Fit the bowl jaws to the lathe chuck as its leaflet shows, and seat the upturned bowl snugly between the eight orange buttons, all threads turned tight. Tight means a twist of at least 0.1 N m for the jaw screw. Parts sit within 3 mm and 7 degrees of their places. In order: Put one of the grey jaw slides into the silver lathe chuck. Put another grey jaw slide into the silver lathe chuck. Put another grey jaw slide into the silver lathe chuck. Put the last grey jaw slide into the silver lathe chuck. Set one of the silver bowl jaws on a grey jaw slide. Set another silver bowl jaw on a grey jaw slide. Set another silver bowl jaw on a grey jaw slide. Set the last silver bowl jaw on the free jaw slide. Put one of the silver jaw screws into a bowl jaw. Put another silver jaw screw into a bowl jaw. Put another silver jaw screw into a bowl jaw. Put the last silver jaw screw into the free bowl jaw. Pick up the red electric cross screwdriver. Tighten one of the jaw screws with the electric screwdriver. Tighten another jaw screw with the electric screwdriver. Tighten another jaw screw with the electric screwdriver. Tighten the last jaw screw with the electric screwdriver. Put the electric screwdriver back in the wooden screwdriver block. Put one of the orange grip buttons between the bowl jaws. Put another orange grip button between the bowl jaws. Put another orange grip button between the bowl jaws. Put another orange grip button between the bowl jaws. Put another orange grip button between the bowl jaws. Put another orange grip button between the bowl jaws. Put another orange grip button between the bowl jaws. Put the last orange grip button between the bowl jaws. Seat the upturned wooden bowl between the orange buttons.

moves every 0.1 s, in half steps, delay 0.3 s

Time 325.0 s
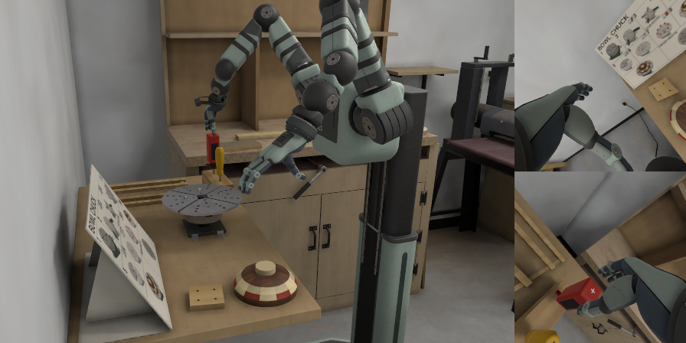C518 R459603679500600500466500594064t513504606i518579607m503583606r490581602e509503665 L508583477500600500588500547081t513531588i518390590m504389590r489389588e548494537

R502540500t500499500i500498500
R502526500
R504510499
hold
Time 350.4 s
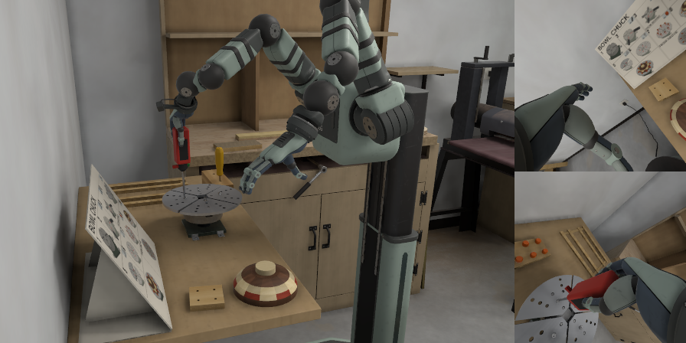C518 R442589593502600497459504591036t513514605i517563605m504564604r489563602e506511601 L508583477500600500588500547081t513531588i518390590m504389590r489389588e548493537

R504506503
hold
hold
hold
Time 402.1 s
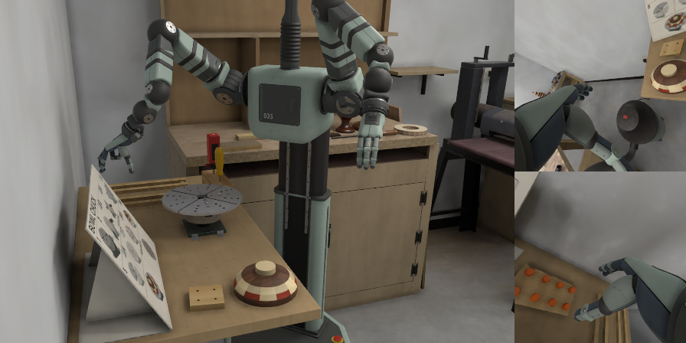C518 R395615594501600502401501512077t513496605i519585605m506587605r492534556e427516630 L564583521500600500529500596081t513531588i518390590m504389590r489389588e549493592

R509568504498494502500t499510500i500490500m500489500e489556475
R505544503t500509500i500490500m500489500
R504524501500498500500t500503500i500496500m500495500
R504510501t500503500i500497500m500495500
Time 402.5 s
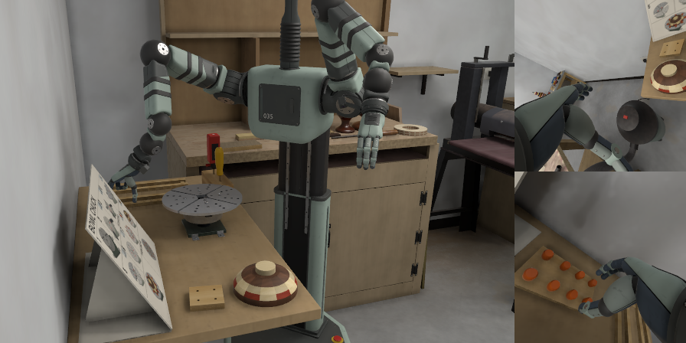C518 R397641594500600501400500504051t513508605i520570606m505573605r492534556e423534620 L563583521500600500529500596081t513531588i518390590m504389590r489389588e549493592

Rt500502499i500497499m500498499
R502500502t501510498i500493499m500494499r500500498
Rt500501500i500499500m500498500r499500500
Ri500502500r500500501
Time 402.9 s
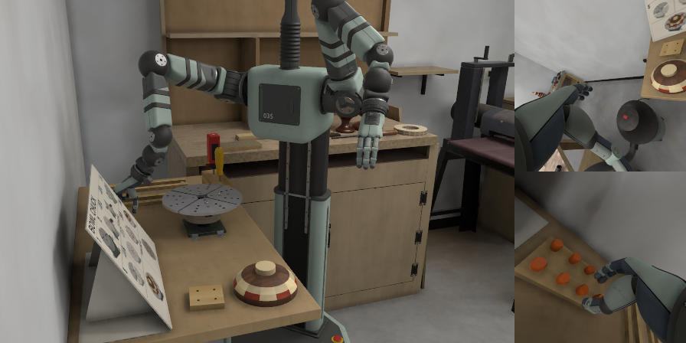C518 R398646594500600501400500503037t512514605i520564606m505565605r492534556e423537619 L564583521500600500529500596081t513531588i518390590m504389590r489389588e549493592

Rr500500501
Rt500499500
hold
hold
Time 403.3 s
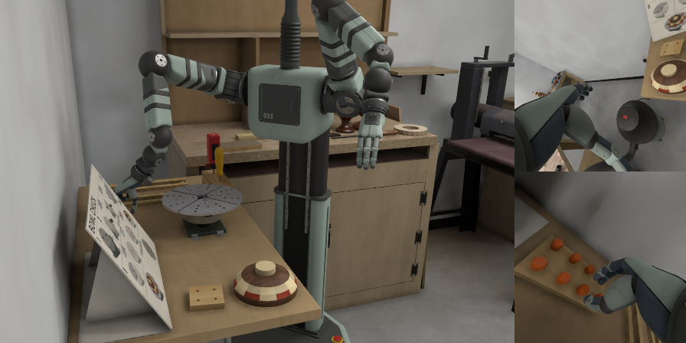C518 R398646594500600500400500503031t513518604i520561605m505562605r491534555e423537619 L564583521500600500529500596081t513531588i518390590m504389590r489389588e549493592

hold
hold
R500498500
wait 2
R500506500
R500516498
R500526498498500500500
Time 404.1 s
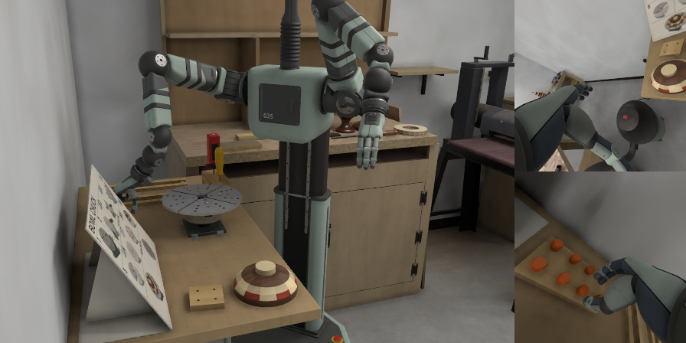C518 R398646594500600500400500503033t513517604i520563605m505562605r492534556e423537619 L564583521500600500529500596081t513531588i518390590m504389590r489389588e549493592

R500530498
R500526500
R502518500
R502508502
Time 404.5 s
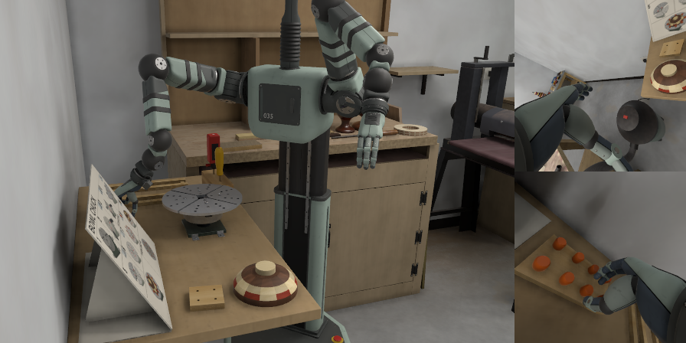C518 R397650593500600500400500503033t513517604i520563605m505562605r492534556e423540617 L564583521500600500529500596081t513531588i518390590m504389590r489389588e549493592

hold
hold
Rt500502500i500499500m500498500
Rt500505500i500496500m500495500
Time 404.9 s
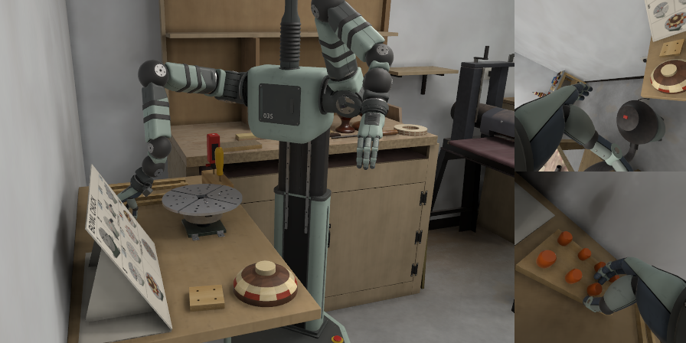C518 R397654593500600500400500503033t513517604i520563605m505562605r492534556e423544616 L564583521500600500529500596081t513531588i518390590m504389590r489389588e549493592

hold
Rt500504500i500496500m500495500
Rt500504500i500496500m500495500
Rt500504500i500496500m500495500
Rt500504500i500496500m500495500
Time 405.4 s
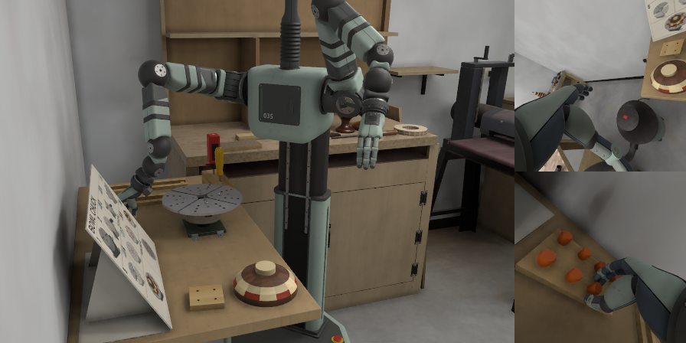C518 R397654593500600500400500503024t513521604i520559605m505557605r492534556e423544616 L564583521500600500529500596081t513531588i518390590m504389590r489389588e549493592

Rt500504500i500496500m500495500
Rt500499500i500496500m500500499
Ri500496500m500500499
Ri500496500
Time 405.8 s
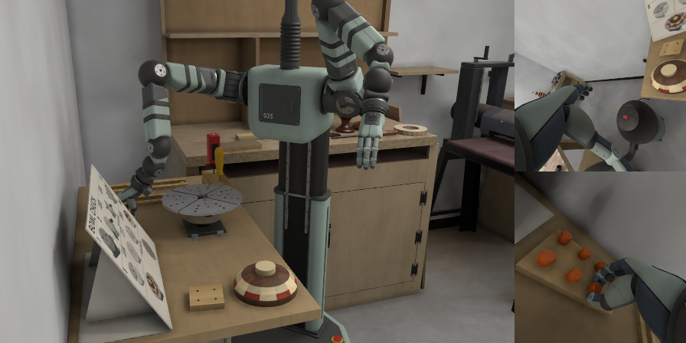C518 R397654593500600500400500503017t513524605i520555605m505553606r492534556e423544616 L564583521500600500529500596081t513531588i518390590m504389590r489389588e549493592

Ri500495500
Rt500506499i500499500m500499500
Rt501512497i499497498m500496498r500500498
Rt501510498m500497499
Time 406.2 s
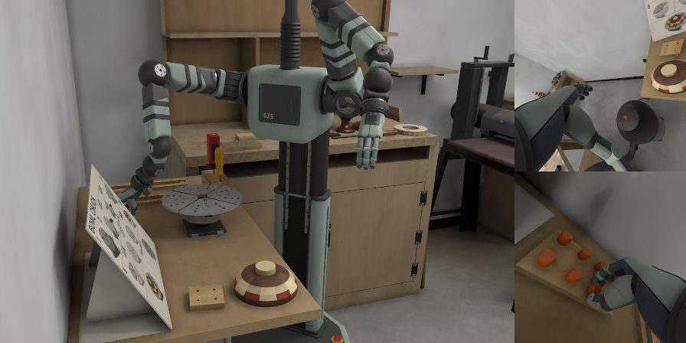C518 R397654593500600500400500503017t513522605i520550606m505553605r492534556e423544616 L564583521500600500529500596081t513531588i518390590m504389590r489389588e549493592

Ri499496498m500496498r500500497
Rt501510497i499495498m500495498
Rt501512496i499494498r500500498
Rr500500498
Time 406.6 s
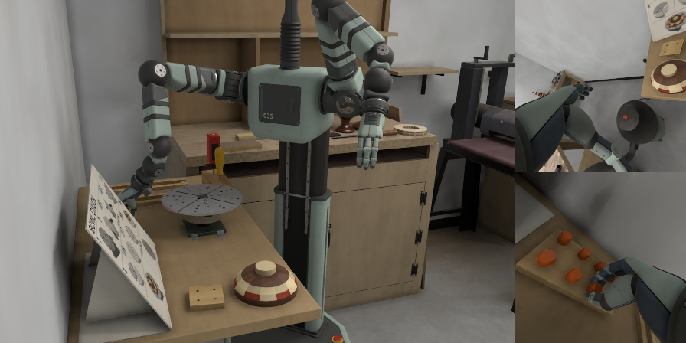C518 R397654593500600500400500503014t513525604i520551605m505552605r492534554e423544616 L564583521500600500529500596081t513531588i518390590m504389590r489389588e549493592

Rr500500498
R502494500t501511497m499494498r500500498
R502488500
R502478502r500501498
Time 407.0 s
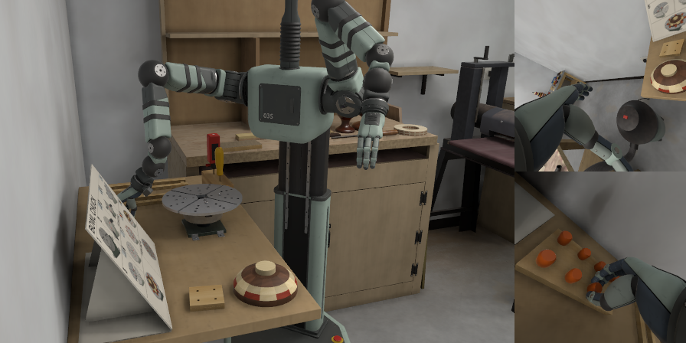C518 R397654593500600500400500503013t513526604i520551605m506552605r492534551e423544616 L564583521500600500529500596081t513531588i518390590m504389590r489389588e549493592

R502470502
R512460502500506500500
R526450503500512500500m500495498r500501498
R544442503500520502500
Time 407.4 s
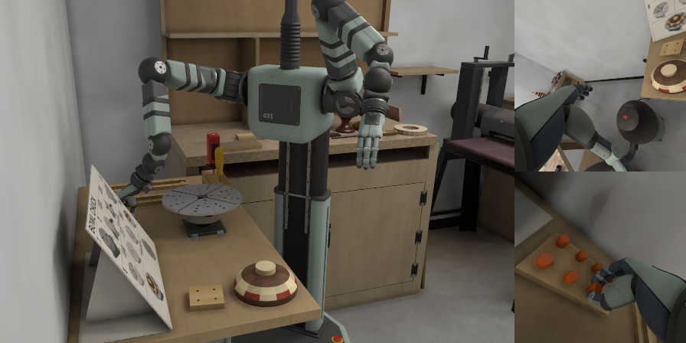C518 R397651593500600500400500503013t513526604i520551605m505552605r492534549e423542617 L564583521500600500529500596081t513531588i518390590m504389590r489389588e549493592

R563436503500530502500
R579434502502538500500t501513496i499493498m500494498r500501499
R593434503502544500500t501515495i499492497m500493497e559458469
R603442505500548500500t501517494i498491497e572458466
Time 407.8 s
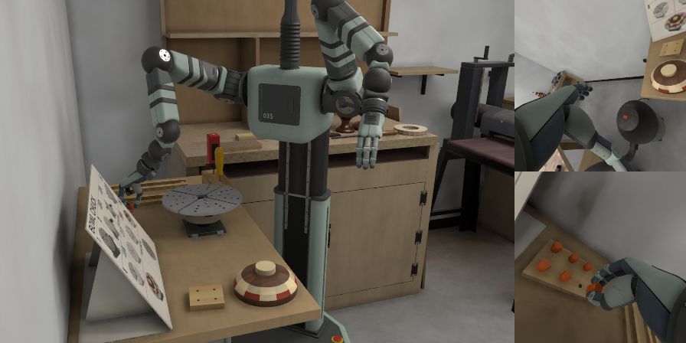C518 R406638593500600499402500518013t513526604i520551605m505552605r491536547e428531616 L563583521500600500529500596081t513531588i518390590m504389590r489389588e549493592

R609452506500552500500e583460466
R613466505502556500500m500492497e572478468
R618480504502556498500e563492470
R622492505500558498500e557500473
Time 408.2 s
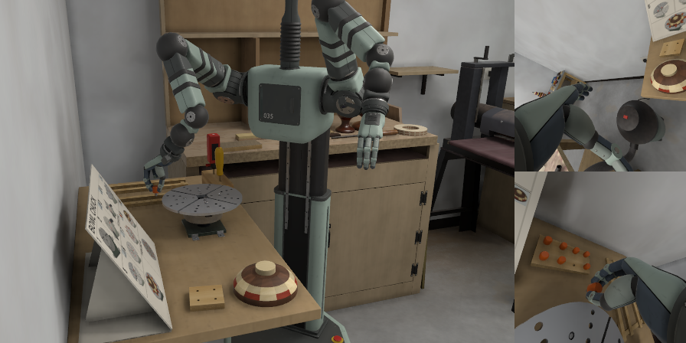C518 R425626594500600499412500547012t513526604i520550605m505552605r491536546e438524611 L564583521500600500529500596081t513531588i518390590m504389590r489389588e549493592

R624498505500558498500
R621504507500558498500
R615508505500556498500
R599510504500548498500
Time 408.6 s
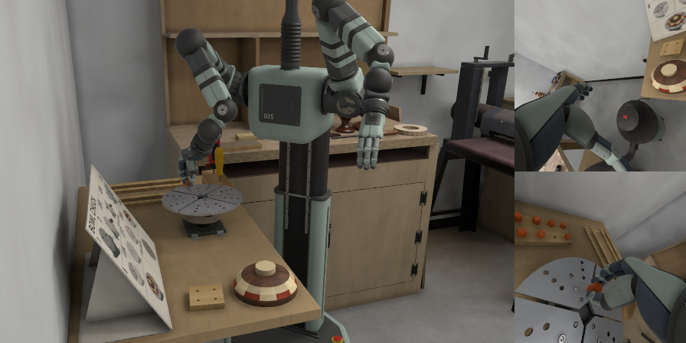C518 R451622594499600499440500580012t513526604i519551605m505552605r491536546e453520605 L564583521500600500529500596081t513531588i518390590m504389590r489389588e549493592

R583512505500540498500
R556514505500526498500
R532512504498516498500t500513496i499492498m499493497
R514508503t500512497i499493498
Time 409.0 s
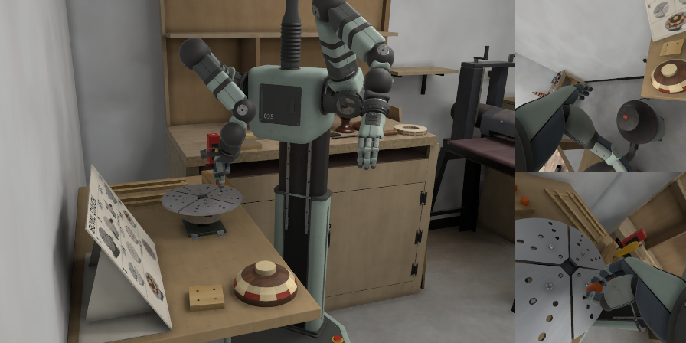C518 R475623595499600500475500597012t513526604i519551605m505552605r491536546e456527600 L564583521500600500529500596081t513531588i518390590m504389590r489389588e549493592

R502506502t500511497m500494498
R500504502i499494498
hold
hold
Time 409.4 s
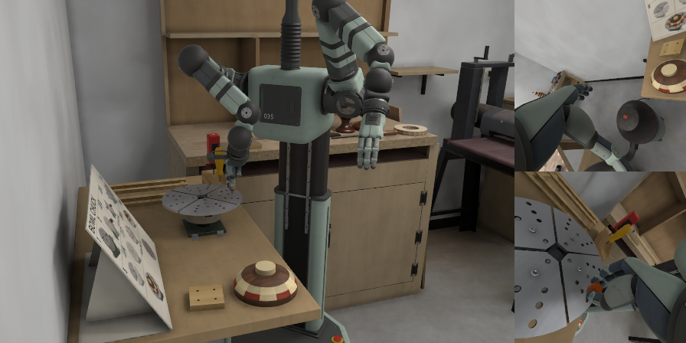C518 R481626595500600500486500599013t513526604i520550605m505552605r491536546e455532598 L564583521500600500529500596081t513531588i518390590m504389590r489389588e549493592

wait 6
R499500504
hold
hold
hold
R497500504
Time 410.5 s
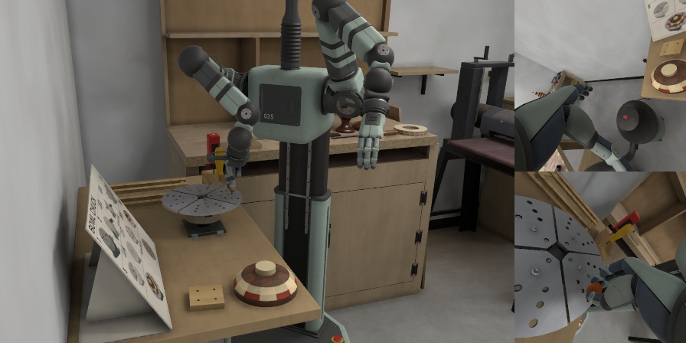C518 R481626595500600500485500599013t513525604i520550605m505552605r491536546e455532598 L564583521500600500529500596081t513531588i518390590m504389590r489389588e549493592

R497504504
R497508505
R497508505
R497508504
R498508502
R500510502
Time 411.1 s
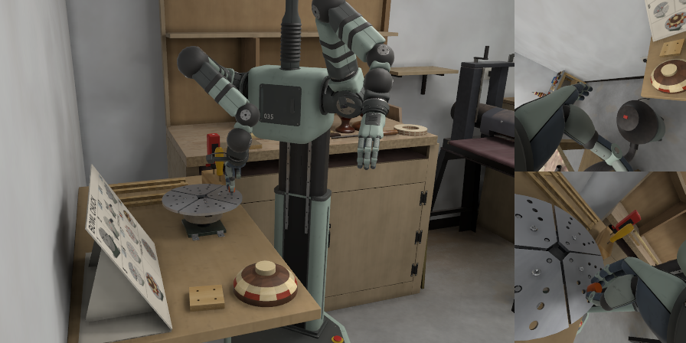C518 R481627595500600500485500599013t513525604i520550605m505552605r491536546e455533598 L564583521500600500529500596081t513531588i518390590m504389590r489389588e549493592

R499510504
R499508504
R500508502
R500510502
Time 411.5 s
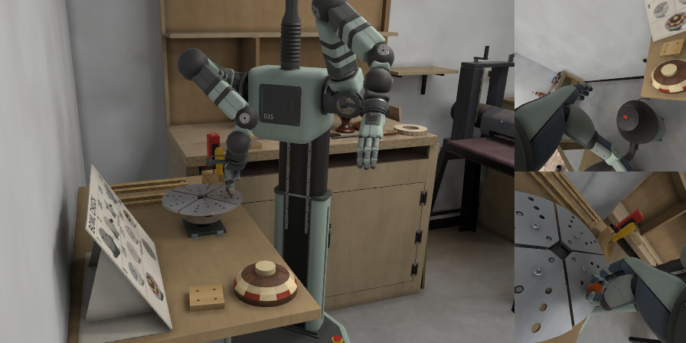C518 R480630595500600500485500599013t513525604i520550605m505552605r491536546e455534597 L564583521500600500529500596081t513531588i518390590m504389590r489389588e549493592

R500508502
R500506502
hold
R499500504
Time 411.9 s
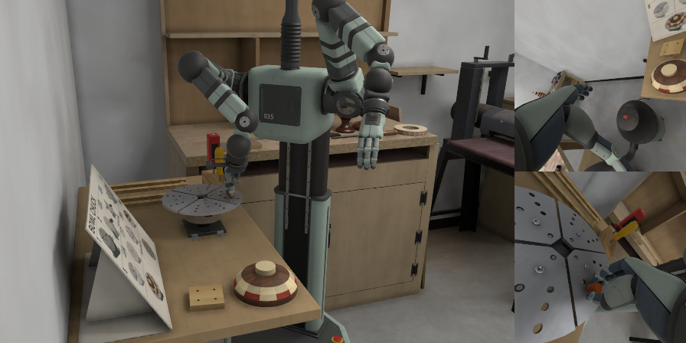C518 R480632595500600500485500599013t513525604i520550605m505552605r491536546e455536596 L564583521500600500529500596081t513531588i518390590m504389590r489389588e549493592

hold
hold
hold
Rt500506499i500497499m500497499
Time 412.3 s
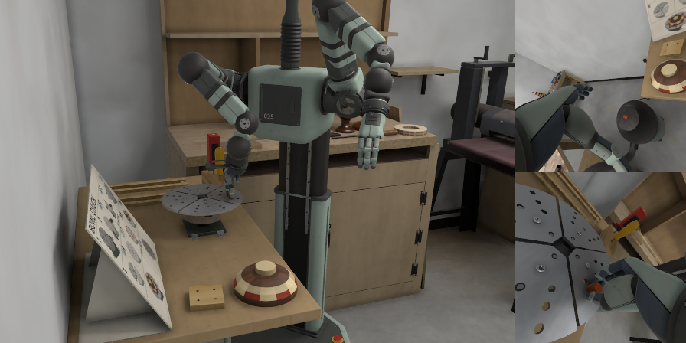C518 R480633595500600500485500599013t513525604i520550605m505552605r491536546e455537596 L564583521500600500529500596081t513531588i518390590m504389590r489389588e549493592

Rt501500500i500499500m500499500
Rt500499500i500501500m500501500
hold
Rt500500499i500502500m500502500
Rt500499500
Rt500495500i500505500m500506500
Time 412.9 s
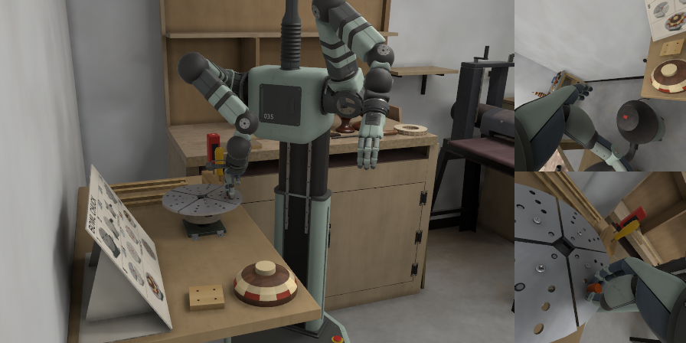C518 R480633595500600500485500599016t513523605i520551605m505553605r491536546e455536596 L564583521500600500529500596081t513531588i518390590m504389590r489389588e549493592

Rt500493500i500509500m500508500r500499504
Rt500495500
Rr500499504
Rm500501500r500499505
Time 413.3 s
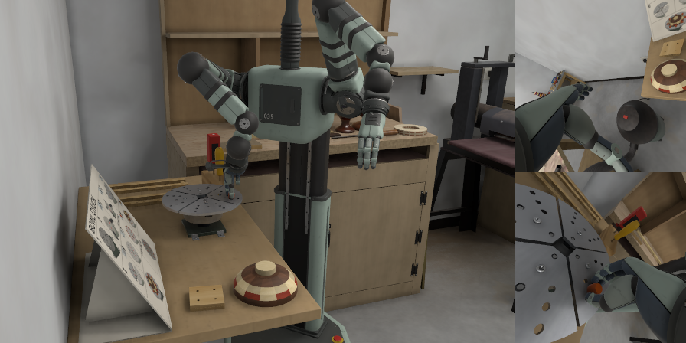C518 R480633595500600500486500599019t513522604i520553605m506555605r491536546e455537596 L564583521500600500529500596081t513531588i518390590m504389590r489389588e549493592

hold
Rr500499504
hold
hold
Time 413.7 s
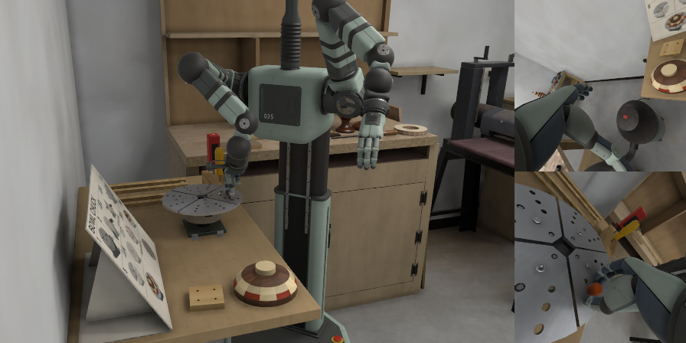C518 R480633595500600500486500599032t513517604i520561605m506562605r492535552e455537596 L564583521500600500529500596081t513531588i518390590m504389590r489389588e549493592

R500494502
R500488502
R499480504
R497474504
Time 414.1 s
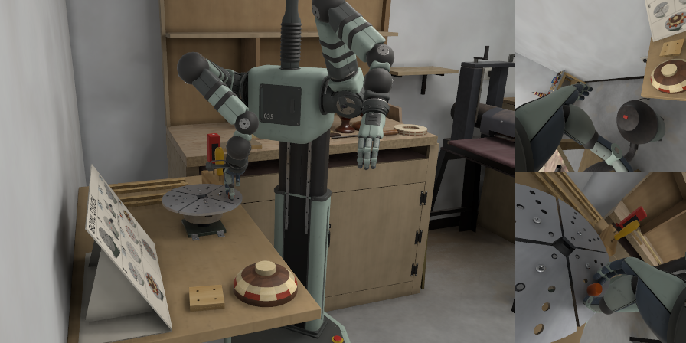C518 R480633595500600500486500599032t513517604i520561605m506562605r492534555e455537596 L564583521500600500529500596081t513531588i518390590m504389590r489389588e549493592

R485470501500494500500
R470472498500486500500t500499500i500501500m500501500
R448480493500476500500
R428490491500466500500
